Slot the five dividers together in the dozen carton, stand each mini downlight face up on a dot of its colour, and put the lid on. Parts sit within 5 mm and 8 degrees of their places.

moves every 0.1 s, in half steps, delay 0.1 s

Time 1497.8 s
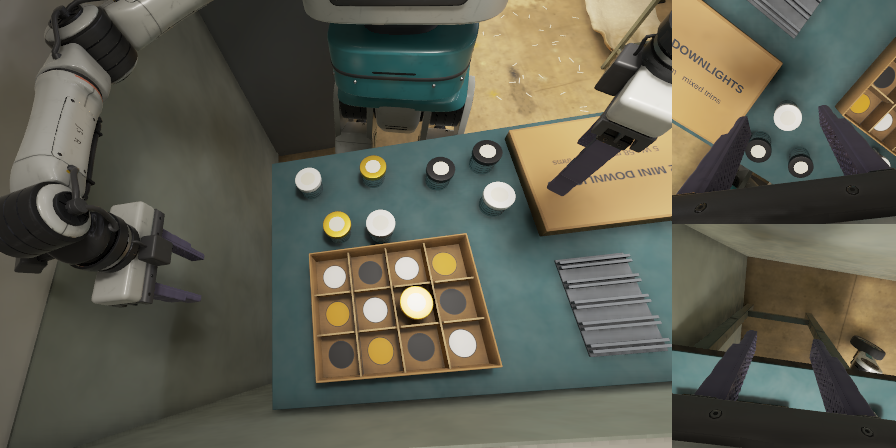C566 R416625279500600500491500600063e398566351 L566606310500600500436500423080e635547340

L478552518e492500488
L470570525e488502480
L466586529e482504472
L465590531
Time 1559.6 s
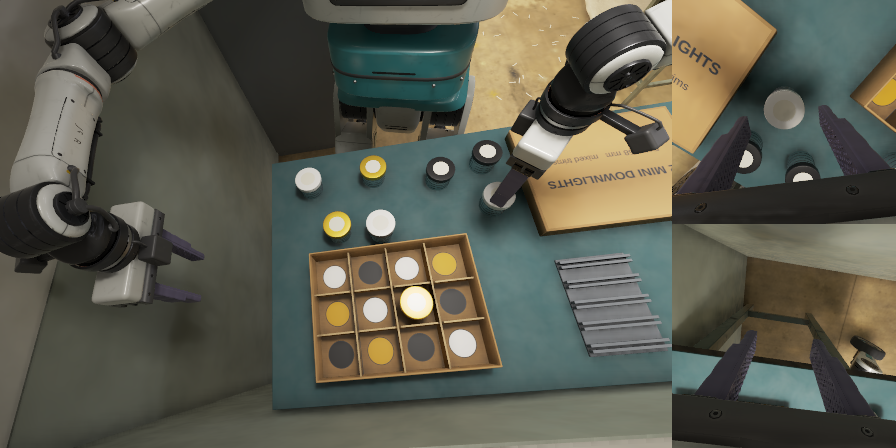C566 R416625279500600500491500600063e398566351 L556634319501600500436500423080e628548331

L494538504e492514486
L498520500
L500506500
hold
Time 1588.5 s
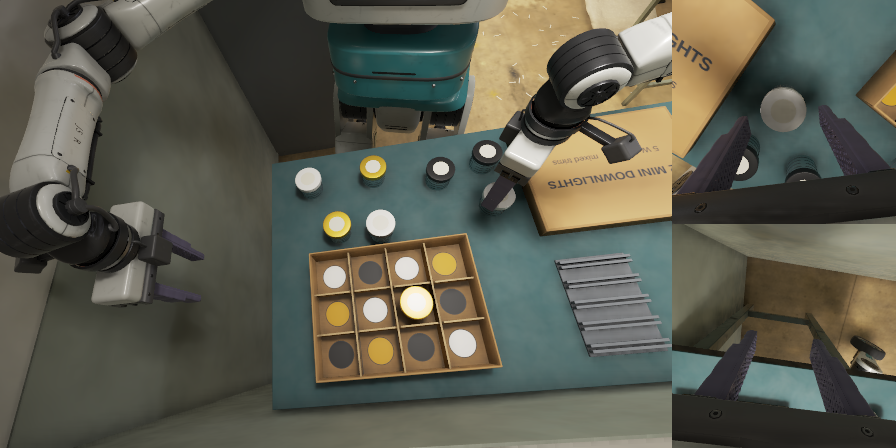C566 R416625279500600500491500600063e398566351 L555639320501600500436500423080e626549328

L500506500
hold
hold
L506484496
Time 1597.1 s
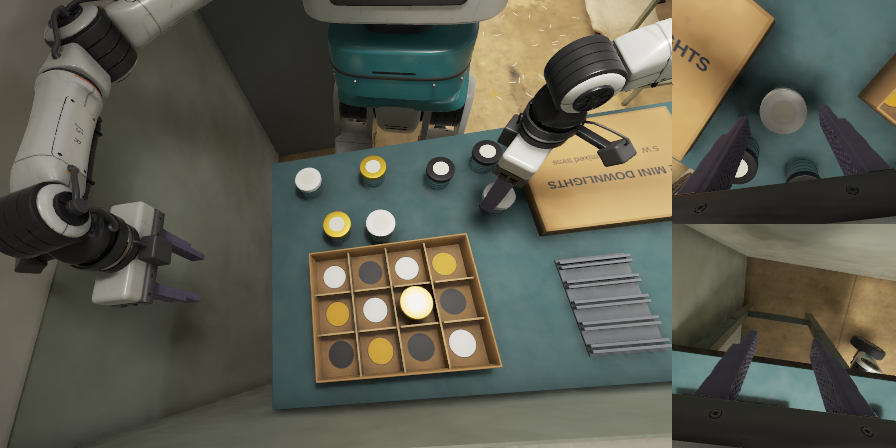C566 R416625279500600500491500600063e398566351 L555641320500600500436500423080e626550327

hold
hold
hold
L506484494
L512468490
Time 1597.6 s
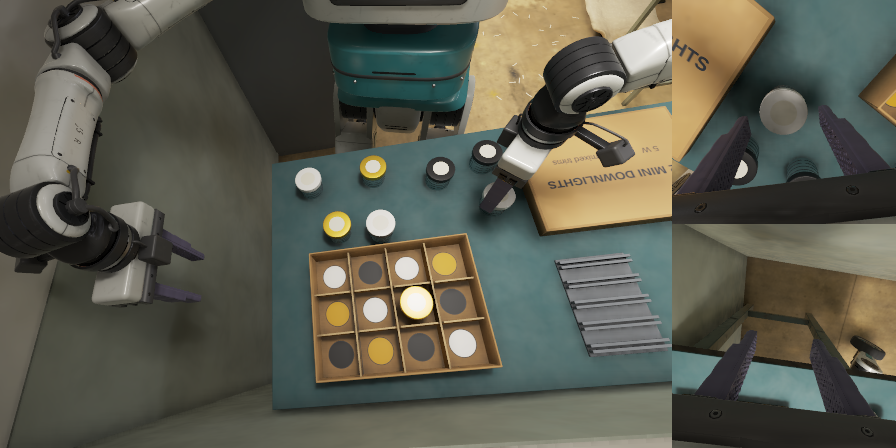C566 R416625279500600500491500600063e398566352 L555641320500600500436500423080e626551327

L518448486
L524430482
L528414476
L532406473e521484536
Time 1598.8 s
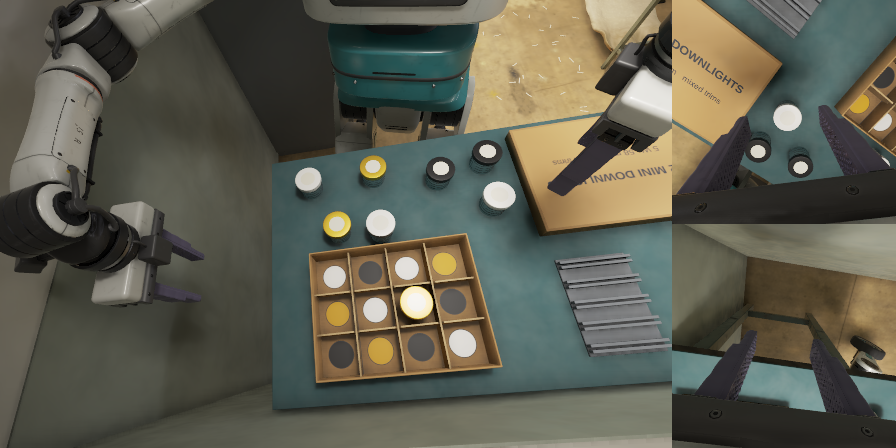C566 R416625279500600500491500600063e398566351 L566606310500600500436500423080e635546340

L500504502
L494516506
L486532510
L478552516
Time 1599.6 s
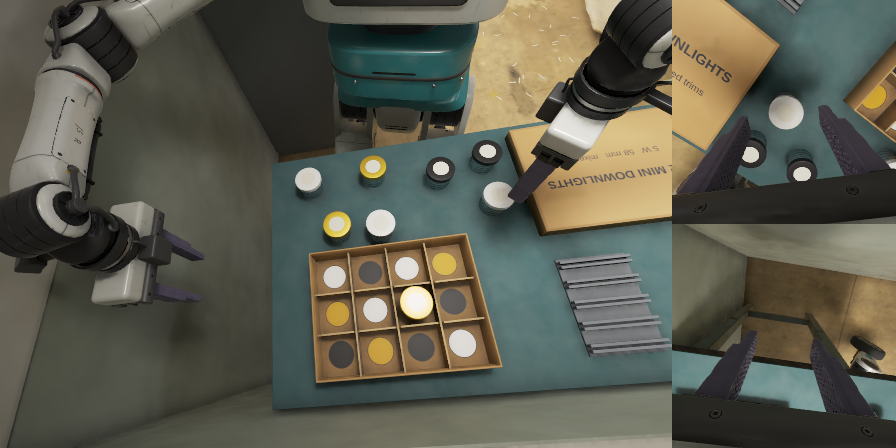C566 R416625279500600500491500600063e398566351 L559624316501600500436500423080e632547335

L480574518e477516468
L488556510e486514478
L494538506
L498520502
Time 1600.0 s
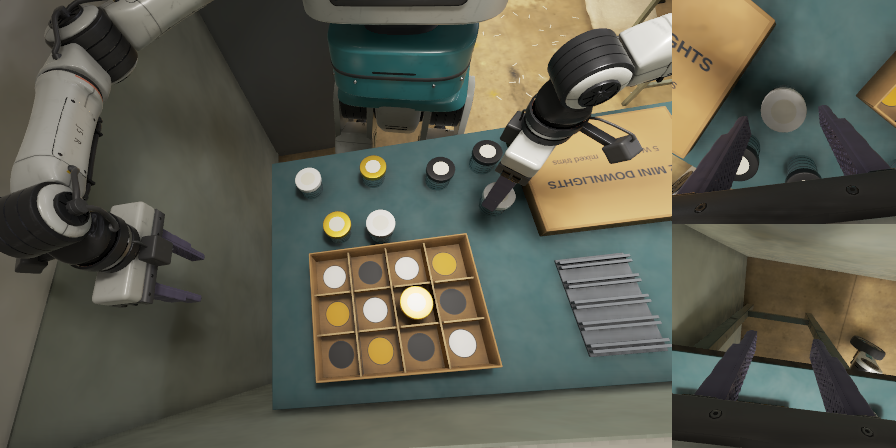C566 R416625279500600500491500600063e398566351 L555639320501600500436500423080e626549328

hold
hold
hold
L506484496
L510466490
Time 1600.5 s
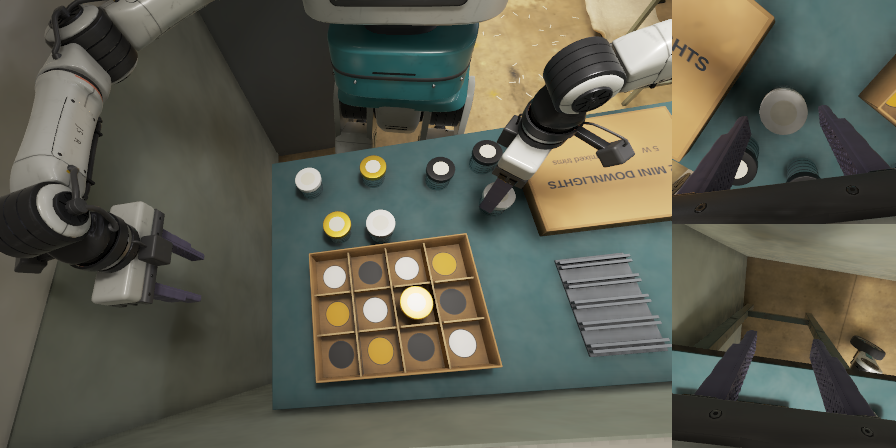C566 R416625279500600500491500600063e398566351 L555641320500600500436500423080e626550327

L516446484
L524430480
L530414475
L532406473e525484538
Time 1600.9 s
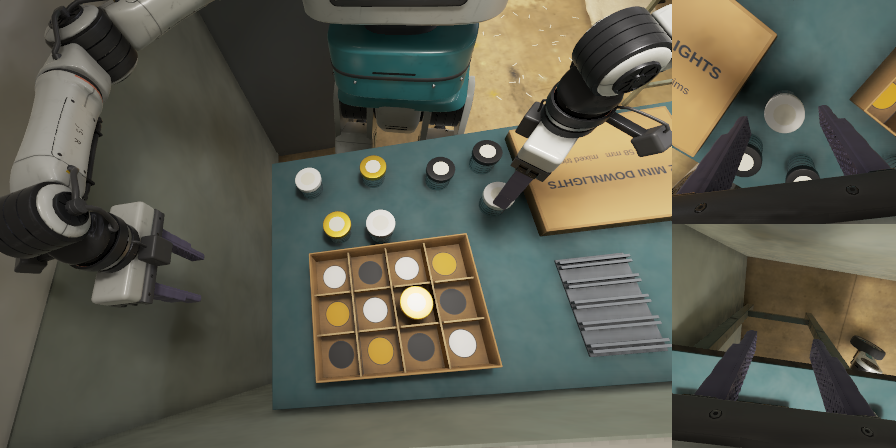C566 R416625279500600500491500600063e398566351 L558630317500600500436500423080e631549333

L530412477e515480530
L526426480
L518446484
L512464490
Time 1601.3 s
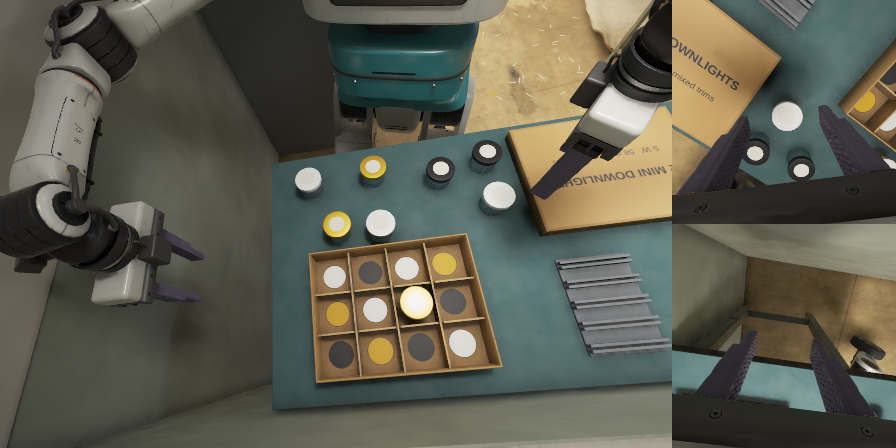C566 R416625279500600500491500600063e398566351 L565611312500600500436500423080e635546340

L506482496
L502494498
hold
hold
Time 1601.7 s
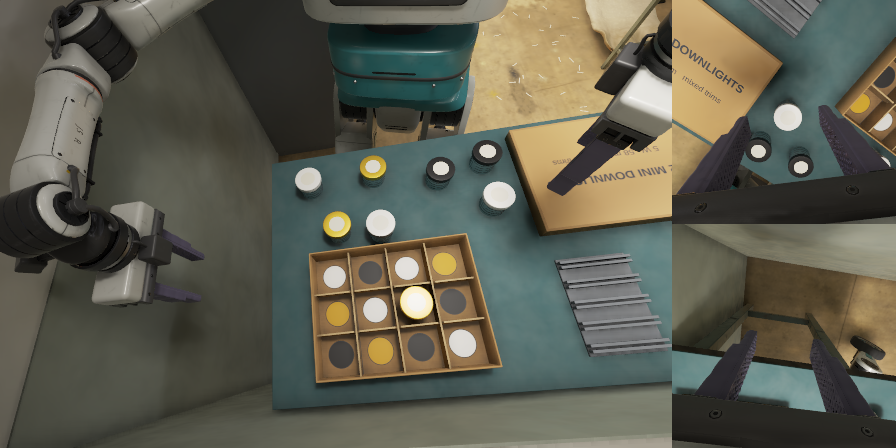C566 R416625279500600500491500600063e398566352 L566606310500600500436500423080e635546341

L494516504
L486534510
L478554518
L470570525
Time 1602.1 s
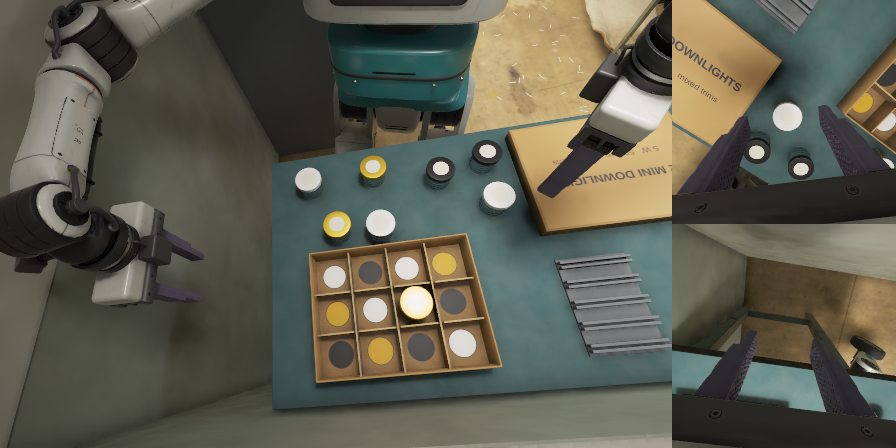C566 R416625279500600500491500600063e398566352 L564611312500600500436500423080e634546340

L466584529e484504472
L466592529e477502466
L472586524
L478574518
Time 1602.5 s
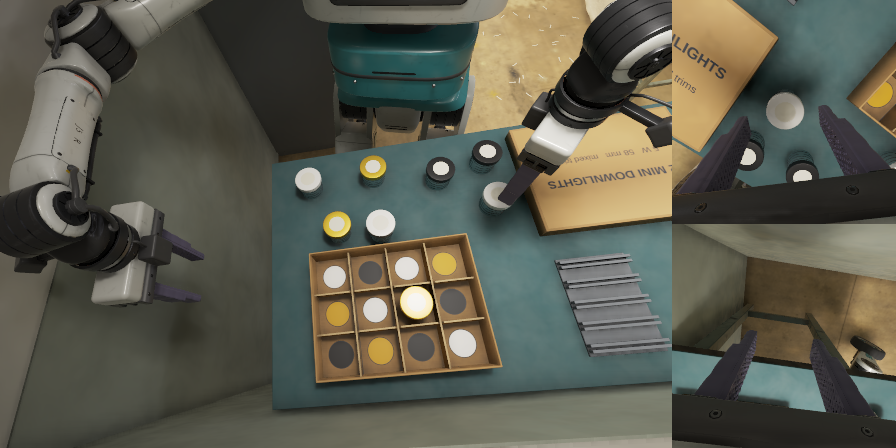C566 R416625279500600500491500600063e398566351 L557630318501600500436501423080e630547333

L488556510
L494538504
L498520502
hold
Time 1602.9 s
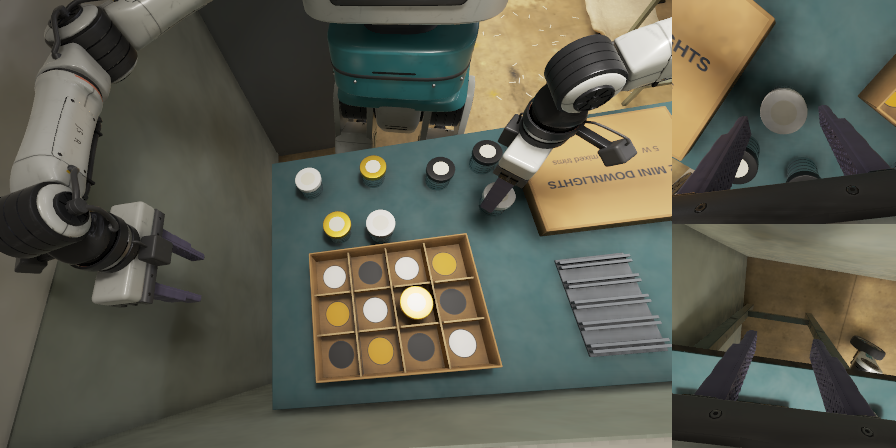C566 R416625279500600500491500600063e398566351 L555641320500600500436500423080e626550327

hold
hold
L506484494
L512466490
L518446486
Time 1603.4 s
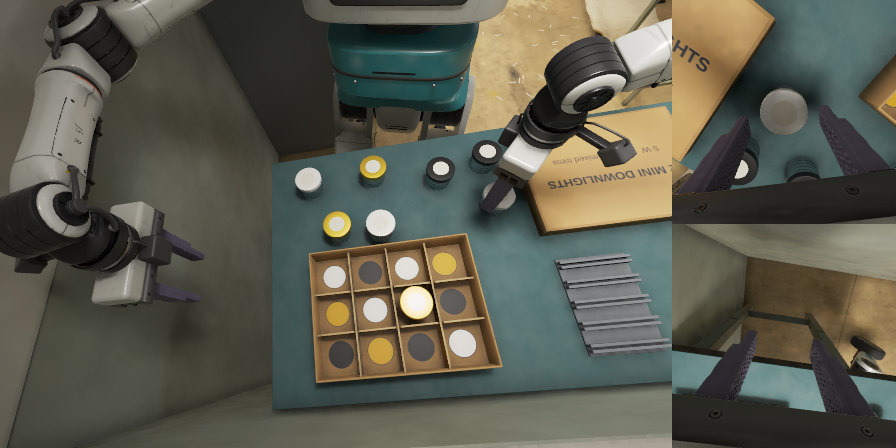C566 R416625279500600500491500600063e398566352 L555640319500600500436500423080e627550328

L524430482
L528414476
L532406473
L530412475
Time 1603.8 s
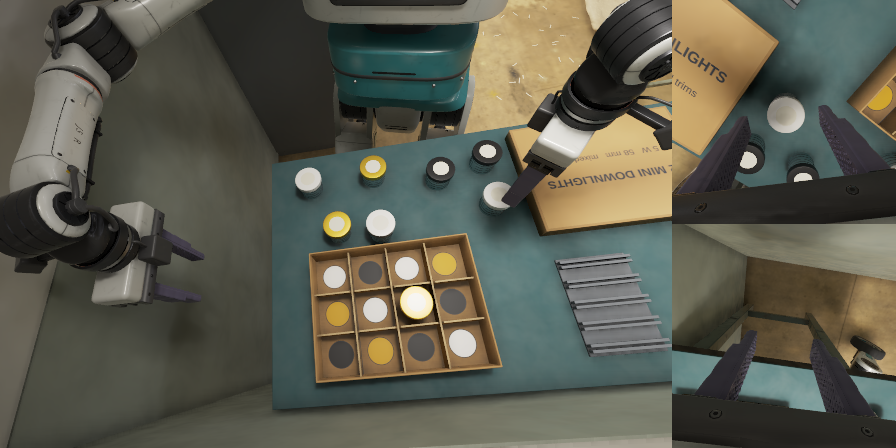C566 R416625279500600500491500600063e398566352 L560625315500600500436500423080e632549335

L524426480
L518446484
L512464488
L508482494
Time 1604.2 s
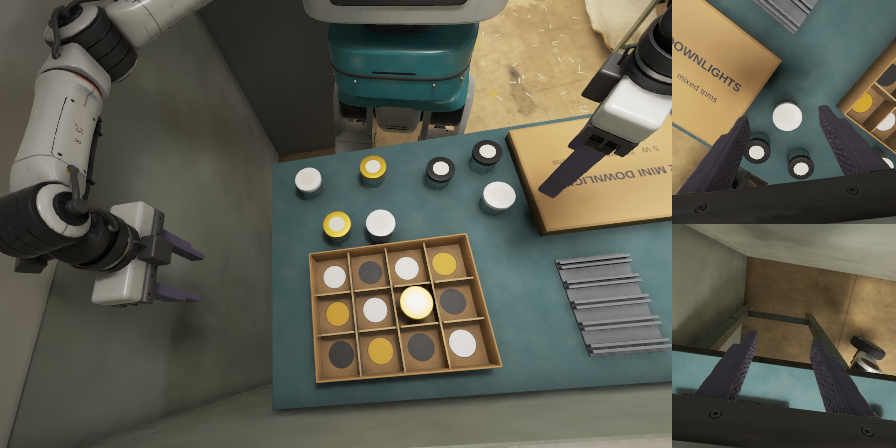C566 R416625279500600500491500600063e398566352 L566608311500600500436500423080e635547340

L502494498
hold
hold
L494516506
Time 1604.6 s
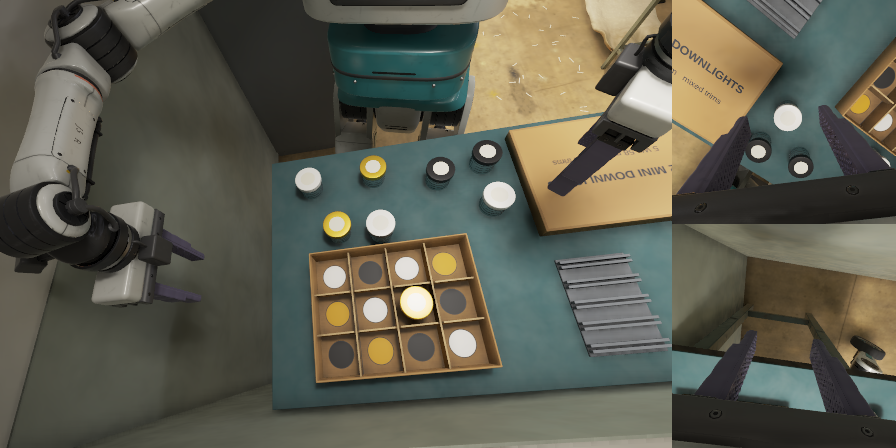C566 R416625279500600500491500600063e398566352 L566606310500600500436500423080e635547340

L486534512
L476552518e496500490
L470570525e488498482
L466584529
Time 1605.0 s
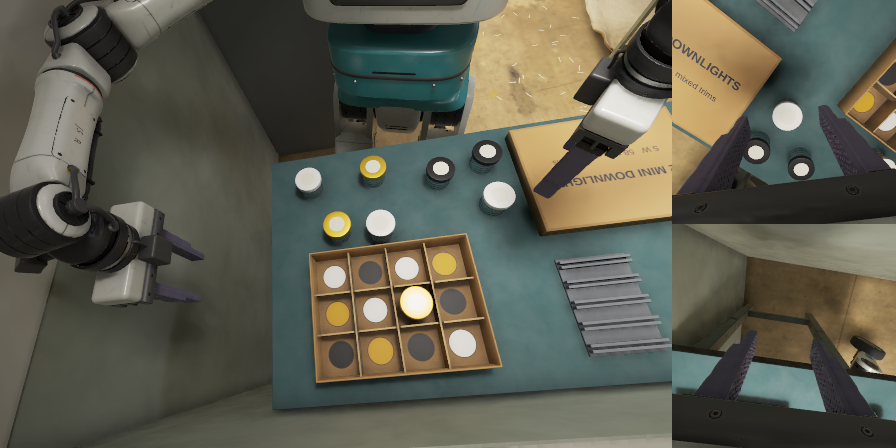C566 R416625279500600500491500600063e398566352 L564613313500600500436500423080e634547338

L464592529
L470586525
L478574518
L488556510e488510480
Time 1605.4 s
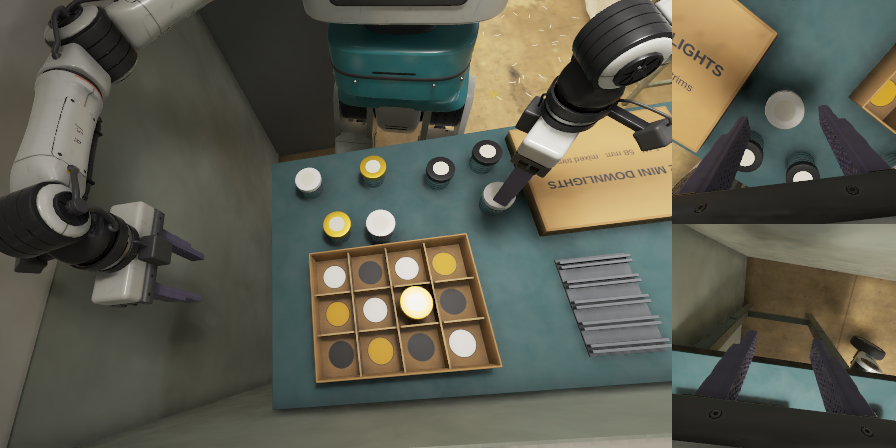C566 R416625279500600500491500600063e398566351 L557632318501600500436501423080e629549330

L494538504
L498520502
L500506500
hold
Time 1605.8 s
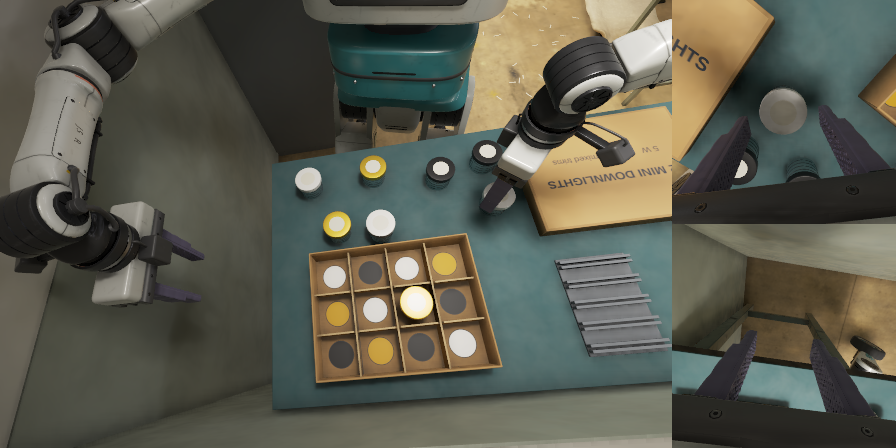C566 R416625279500600500491500600063e398566351 L555641320500600500436500423080e626551327

hold
L504484496
L510466492
L518448486
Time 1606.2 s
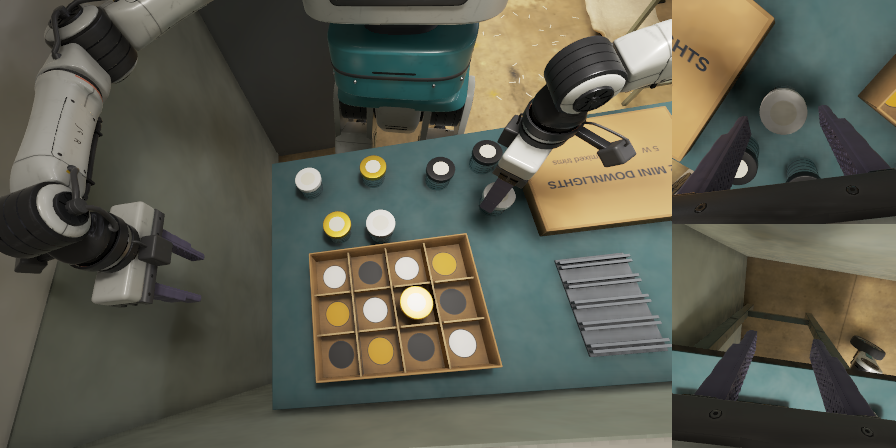C566 R416625279500600500491500600063e398566352 L555640320500600500436500423080e627551328

L524430480
L530414475
L532406473e523484536
L530412475e514482528
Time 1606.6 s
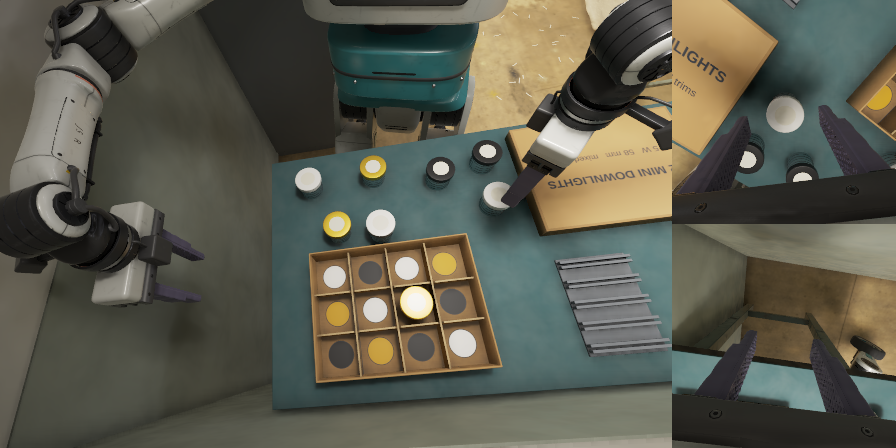C566 R416625279500600500491500600063e398566352 L560625315500600500436500423080e632549335

L526424480e508486520
L520446486
L512464490
L506482494
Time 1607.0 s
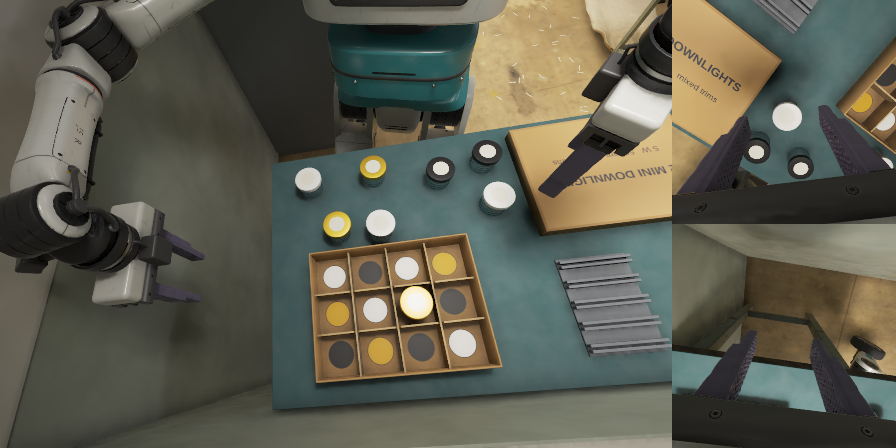C566 R416625279500600500491500600063e398566352 L566608311500600500436500423080e635547340

hold
hold
hold
L494516506
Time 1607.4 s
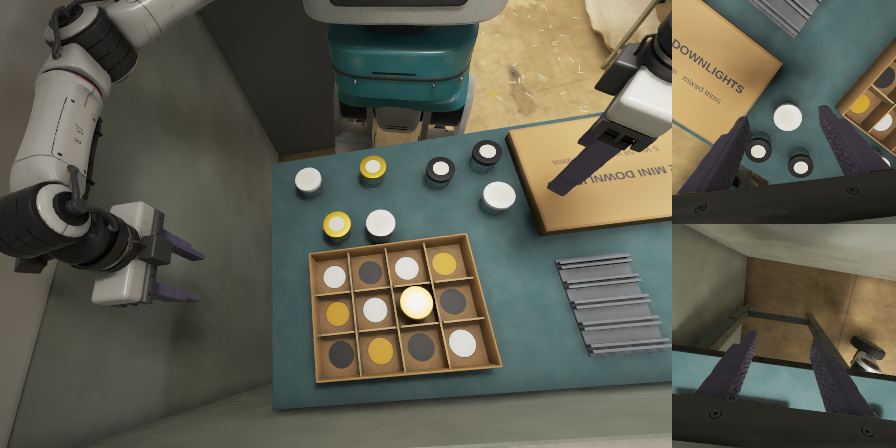C566 R416625279500600500491500600063e398566351 L566606310500600500436500423080e635546340

L486534512
L478554518
L470570525
L466584527e484504472
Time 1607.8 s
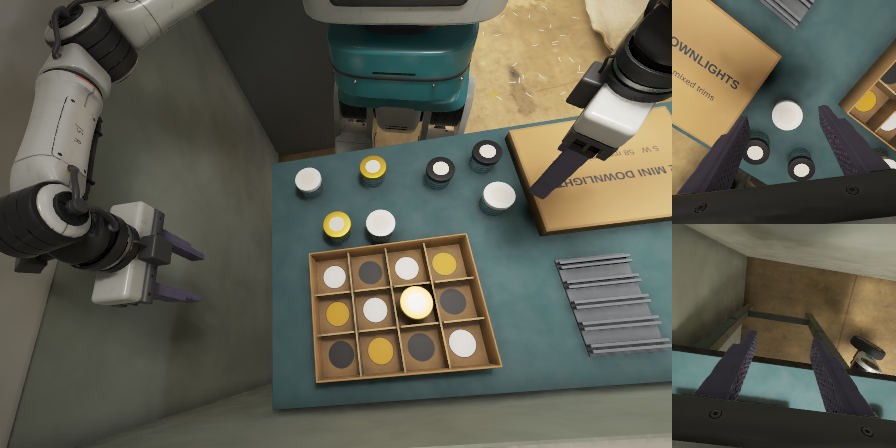C566 R416625279500600500491500600063e398566351 L563615313500600500436500423080e634547338

L464592529e475502464
L470586525
L480574518
L488556510
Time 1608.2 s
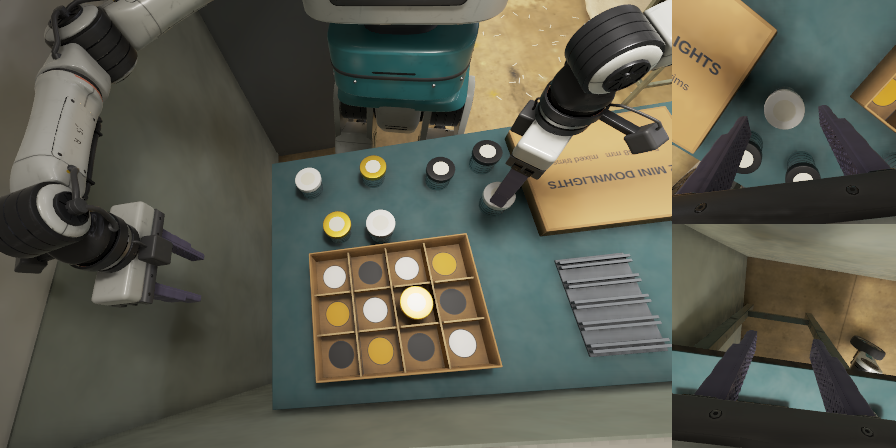C566 R416625279500600500491500600063e398566351 L556634319501600500436501423080e628548331

L494538504
L498518500
L500506500
hold
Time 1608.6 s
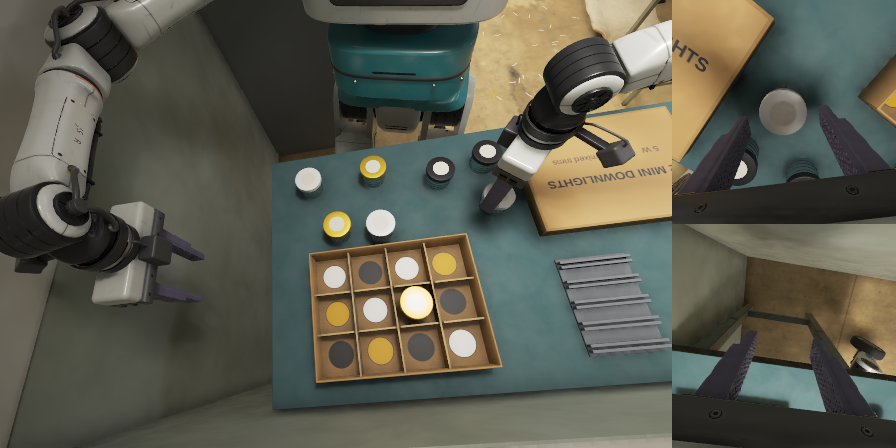C566 R416625279500600500491500600063e398566351 L555641320500600500436500423080e626551327

hold
L506484496
L512466492
L518446486
L522430480e525486534
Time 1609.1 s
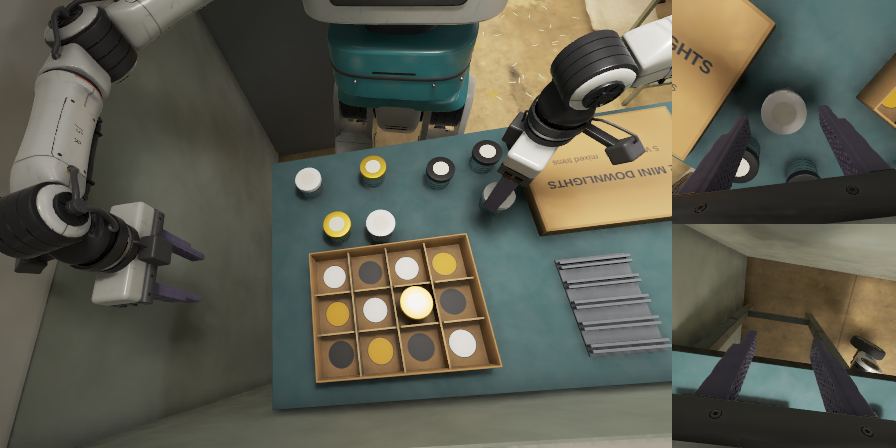C566 R416625279500600500491500600063e398566351 L556637319500600500436500423080e628551329

L528414476e525482538
L532406473e523484536
L530412475e516488528
L526426480e510488520
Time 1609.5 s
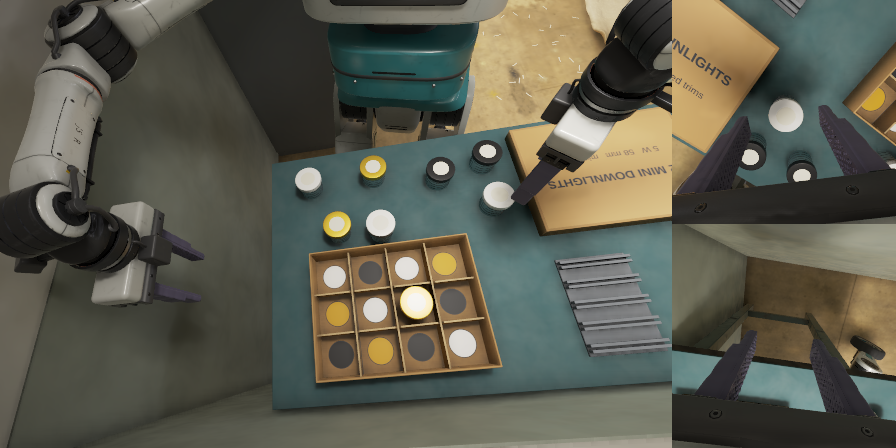C566 R416625279500600500491500600063e398566352 L562619314499600500436499423080e634548337

L520446484
L512464490
L506482494
hold
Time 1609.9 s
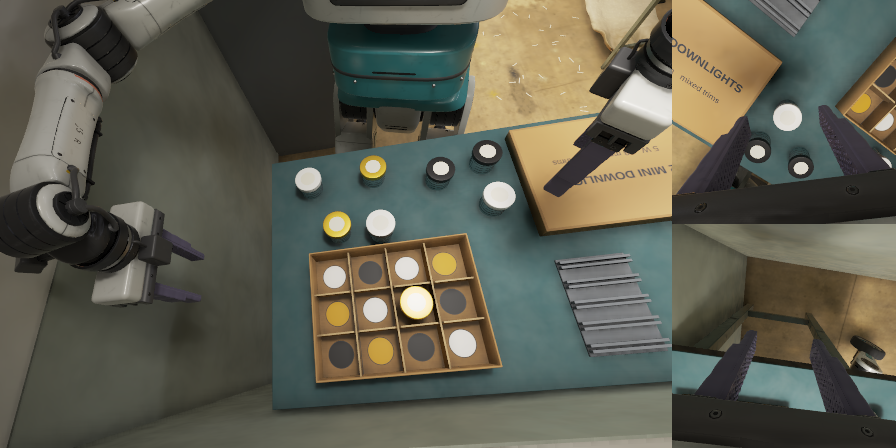C566 R416625279500600500491500600063e398566352 L566607311500600500436500423080e635546340

L500500500500500500500
hold
L498502502
L494516504
L486532510
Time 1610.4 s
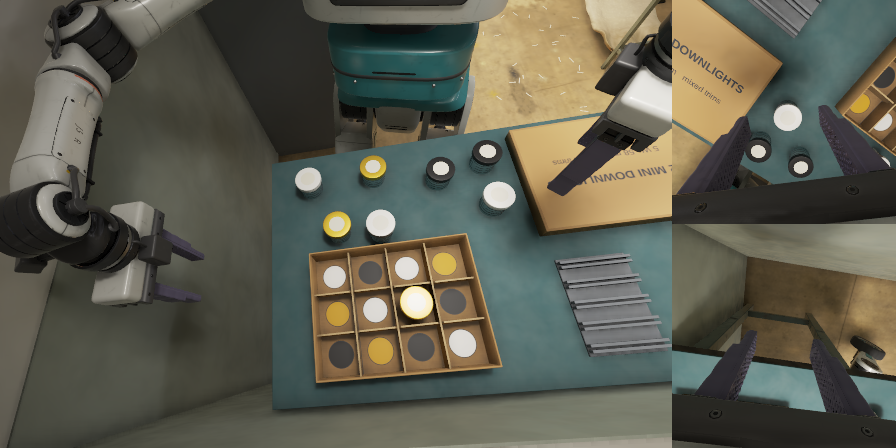C566 R416625279500600500491500600063e398566352 L566606310500600500436500423080e635546340

L478552518
L470570525
L466584529
L467592531e475502466
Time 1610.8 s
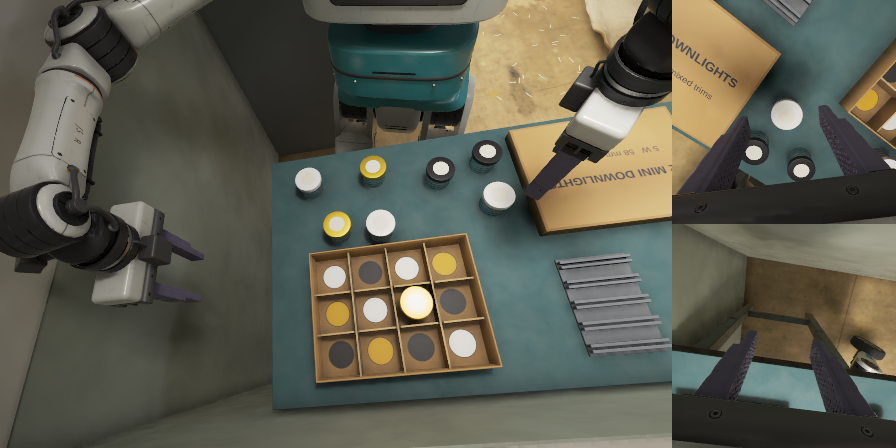C566 R416625279500600500491500600063e398566352 L562617314500600500436500423080e633547337

L470586525e473506464
L478574516e477514468
L488556510e486516478
L494538506e492514486
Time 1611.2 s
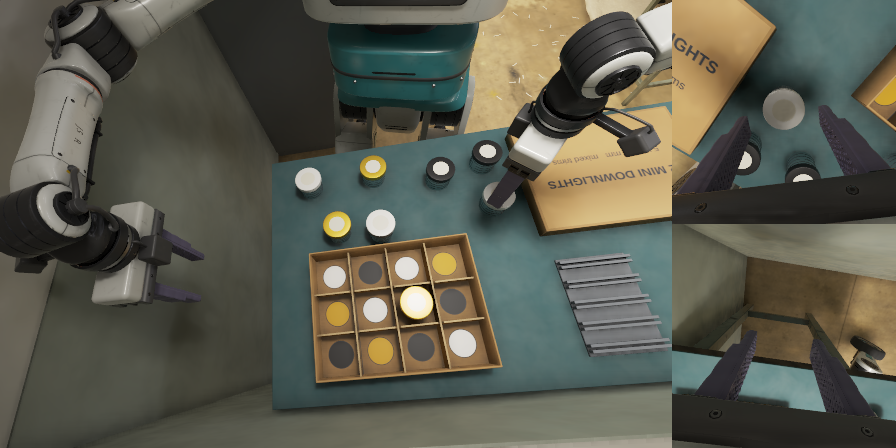C566 R416625279500600500491500600063e398566351 L556636319500600500436500423080e627549329

L498520502e498506494
hold
hold
hold
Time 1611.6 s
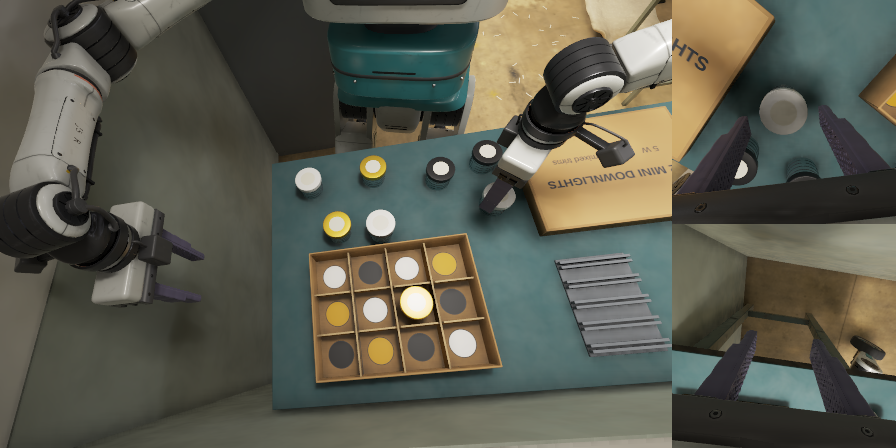C566 R416625279500600500491500600063e398566351 L555641320500600500436500423080e626551327

L506484496
L512466492
L518446486
L524430480
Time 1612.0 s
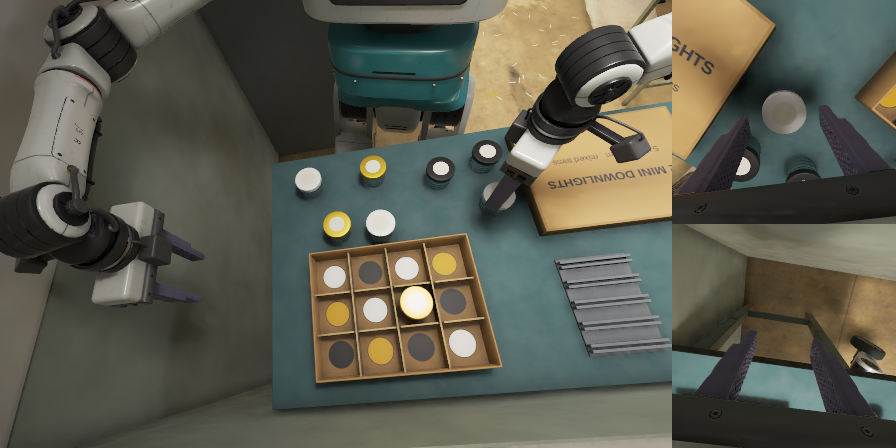C566 R416625279500600500491500600063e398566352 L557636319500600500436500423080e628550329

L528414476
L532406473
L530412475e512484528
L524426480e506480520
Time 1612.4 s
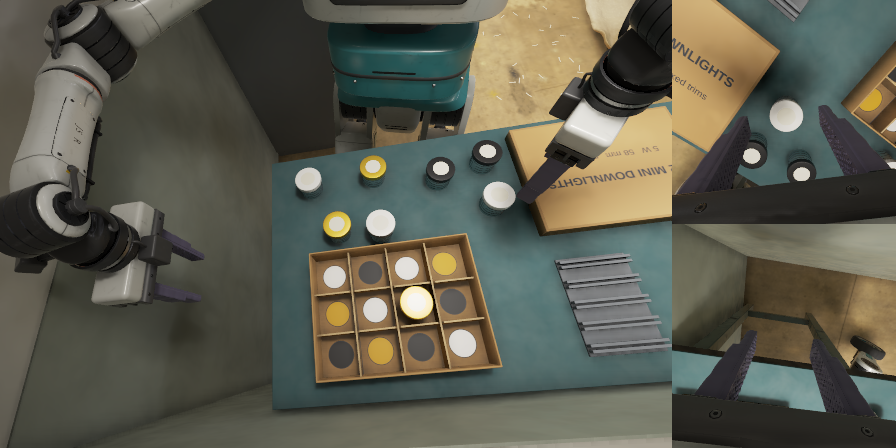C566 R416625279500600500491500600063e398566352 L563617313499600500436499423080e634549337

L518446486
L514464490
L508482494
hold
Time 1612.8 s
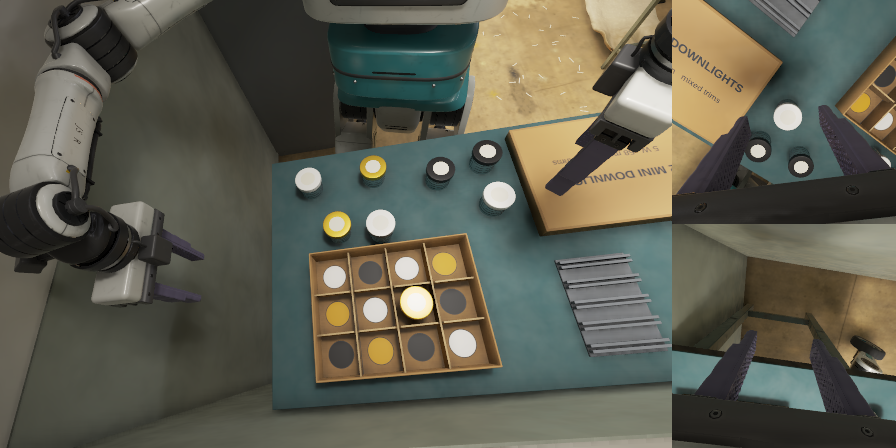C566 R416625279500600500491500600063e398566352 L566606310499600500436500423080e635546341

hold
hold
L494516506
L486534512
L476554518
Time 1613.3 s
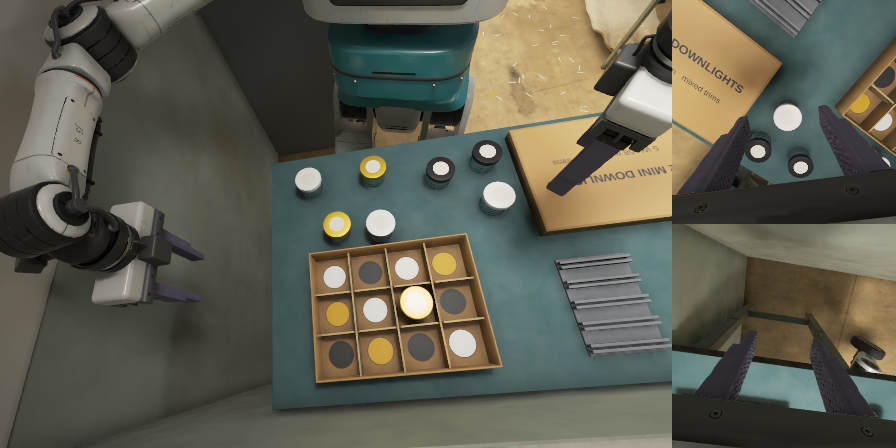C566 R416625279500600500491500600063e398566351 L566607311500600500436500423080e635546340

L470570523
L466584527
L465592531e475504464
L470586525
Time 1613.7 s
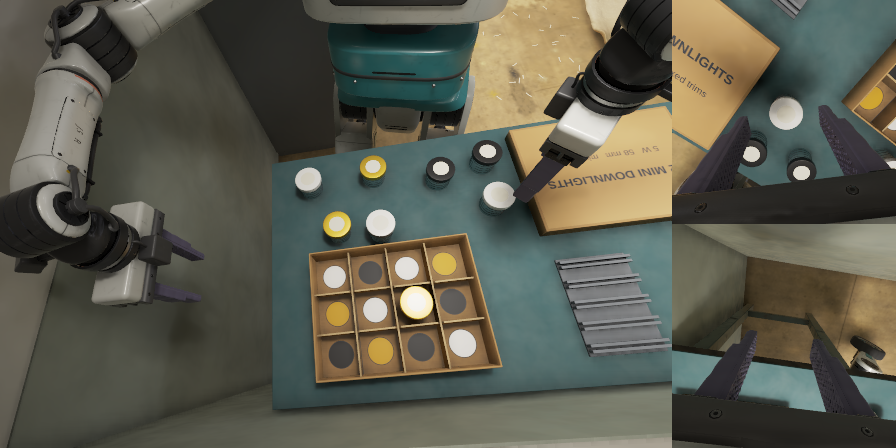C566 R416625279500600500491500600063e398566351 L560622315500600500436500423080e632548335

L480572518
L488556510
L494538504
L498520500
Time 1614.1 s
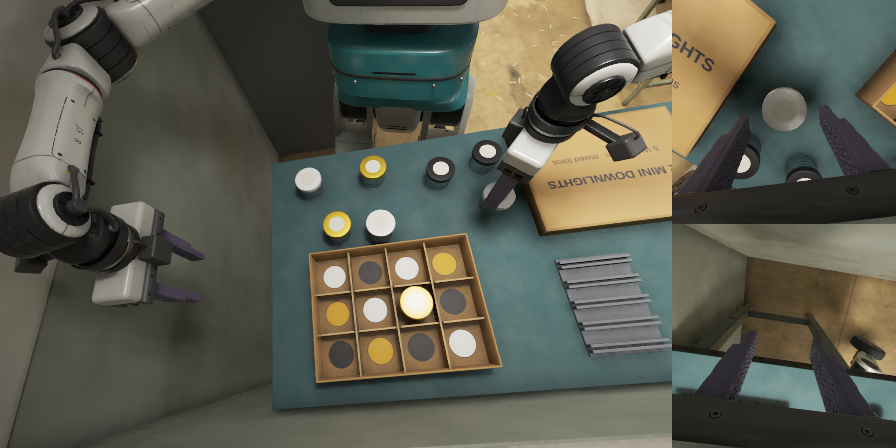C566 R416625279500600500491500600063e398566351 L555638320500600500436500423080e627550328

L500506500
hold
hold
L504484496
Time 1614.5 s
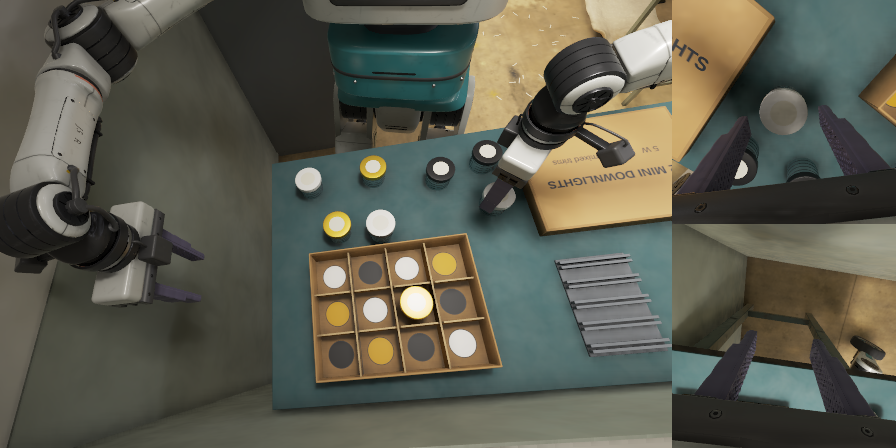C566 R416625279500600500491500600063e398566351 L555641320500600500436500423080e626551327

L510466490
L518446486
L524430482e525484536
L530414475e523484538
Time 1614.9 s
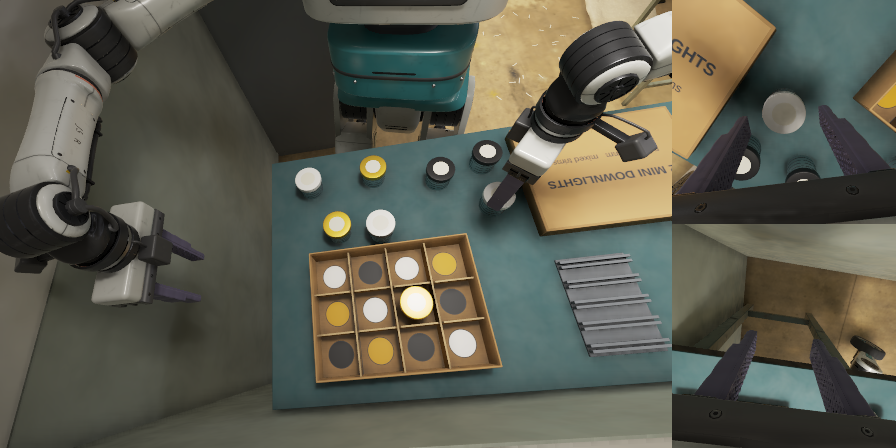C566 R416625279500600500491500600063e398566352 L557634318500600500436500423080e629550331

L532406473e521486536
L530412475e514488528
L526426480e508490518
L518446484e504490510
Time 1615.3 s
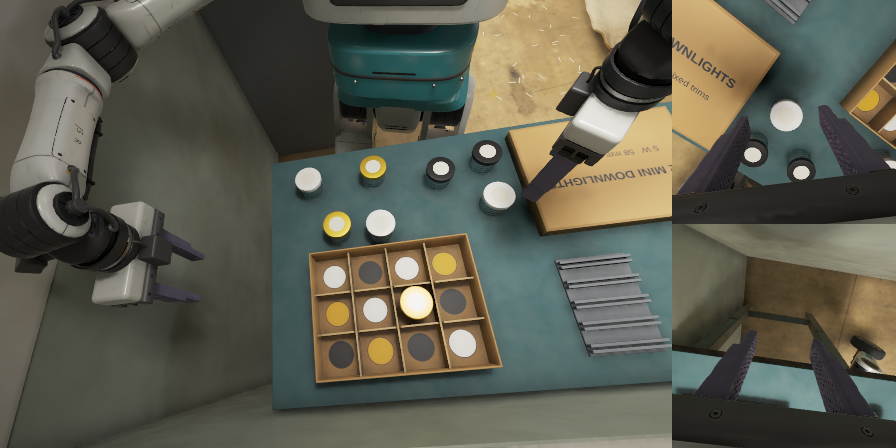C566 R416625279500600500491500600063e398566352 L563615313499600500436499423080e634547339

L512464490
L506482494
L502494498
hold
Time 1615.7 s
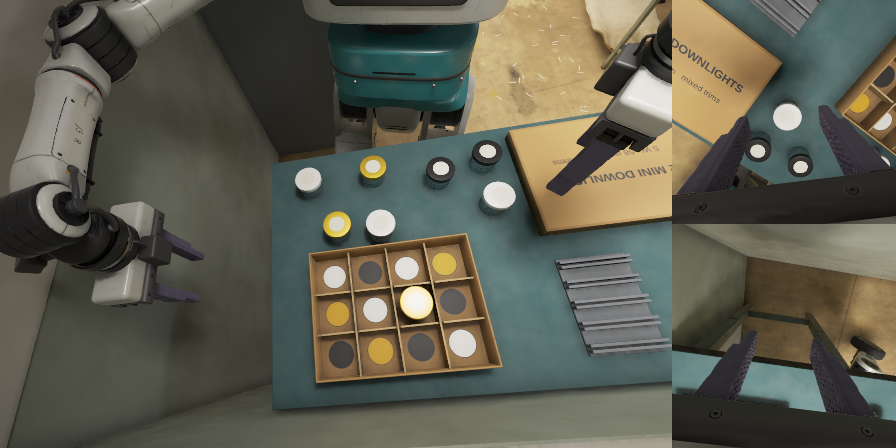C566 R416625279500600500491500600063e398566352 L566606310499600500436500423080e635546341

hold
L494516504
L486534510
L478554518
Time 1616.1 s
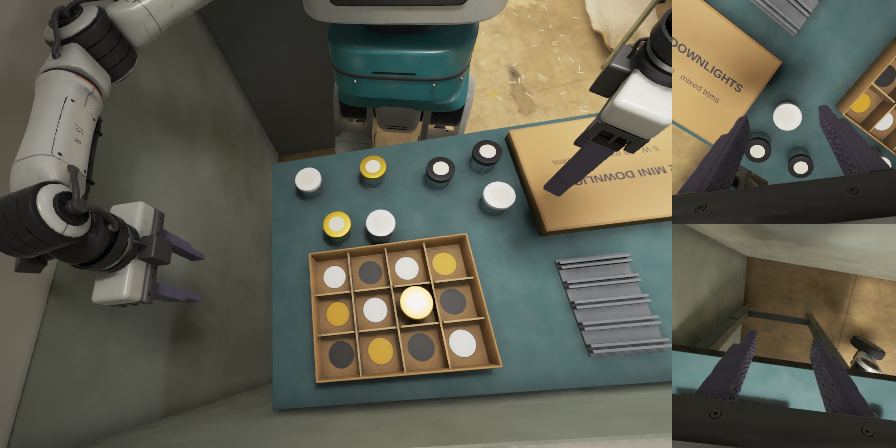C566 R416625279500600500491500600063e398566351 L565608311500600500436500423080e635546340

L470570525
L466584529e482502472
L466592529
L470586525
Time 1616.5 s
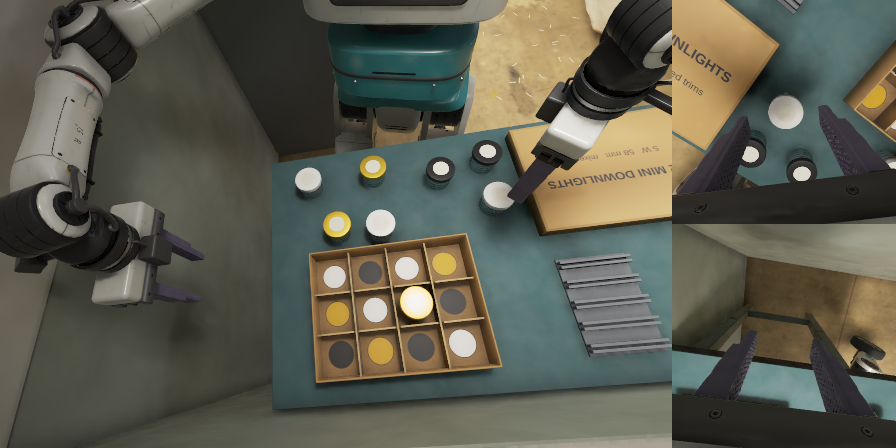C566 R416625279500600500491500600063e398566351 L559624316500600500436500423080e632547335

L478574518
L488556510
L494538506
L498520502
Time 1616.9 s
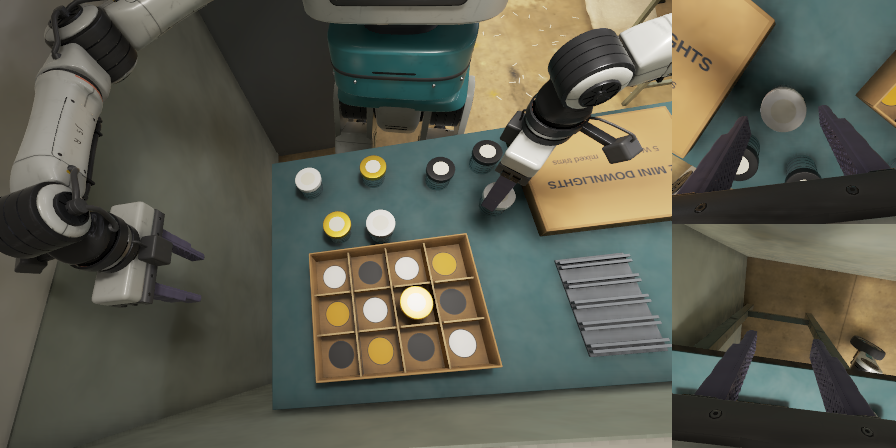C566 R416625279500600500491500600063e398566351 L555639320500600500436500423080e627550328

hold
hold
hold
hold
L506484496
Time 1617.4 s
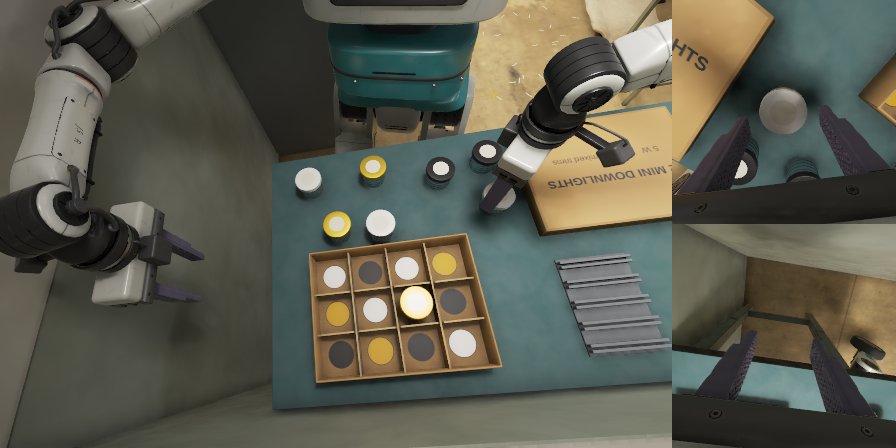C566 R416625279500600500491500600063e398566351 L555641320500600500436500423080e626551327

L512468490
L518448486
L524430482
L528414476
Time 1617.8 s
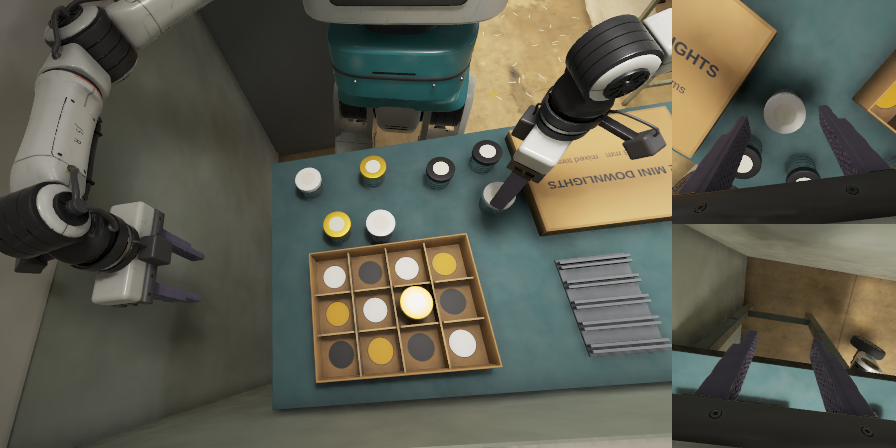C566 R416625279500600500491500600063e398566352 L558632318500600500436500423080e629550331

L532406473
L530412475
L526424480
L518444484
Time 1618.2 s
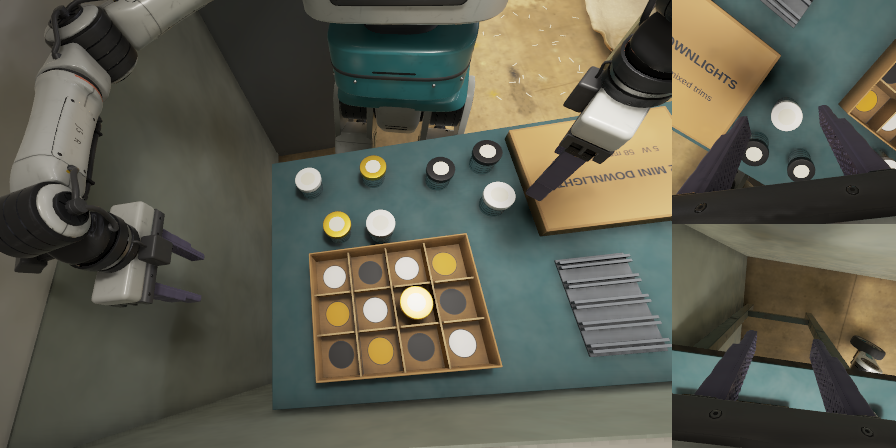C566 R416625279500600500491500600063e398566352 L564613312499600500436499423080e635548339

L512464490e498484506
L506482494
hold
hold
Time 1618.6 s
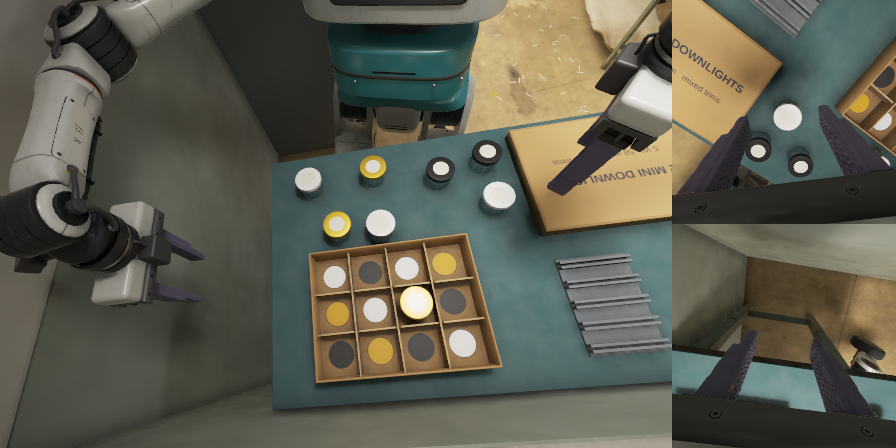C566 R416625279500600500491500600063e398566352 L566606310500600500436500423080e635546341

hold
L494516506
L486534512
L478554518
L470570525
